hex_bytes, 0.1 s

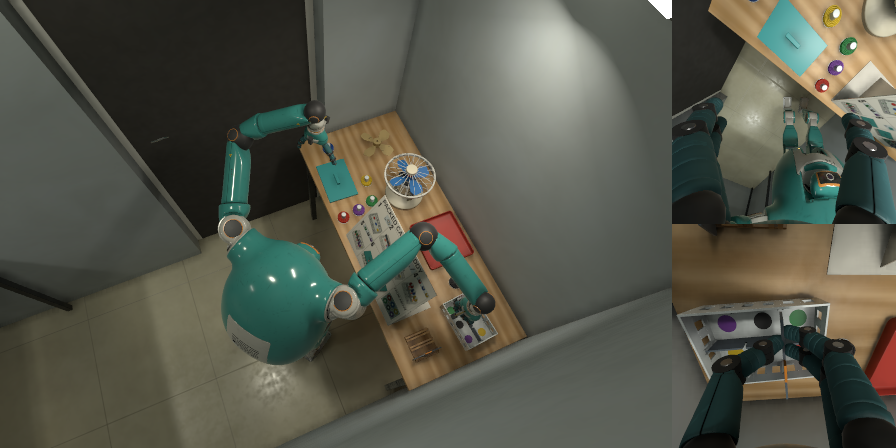R 495 1587 327, -2 100 7, -43 -7 90, 0, tips 0 -8 144, 12 6 146, -12 6 146. L -54 1334 876, 0 100 -1, 84 0 -55, 126, tips 0 75 145, 12 -74 147, -12 -74 147. Base. Camera 1681, 1 92 40, 100 -1 0

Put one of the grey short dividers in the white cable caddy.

8007FF844800800800FF5800800800800800800800800800800800800800800800000800800800800800800800800800800800800
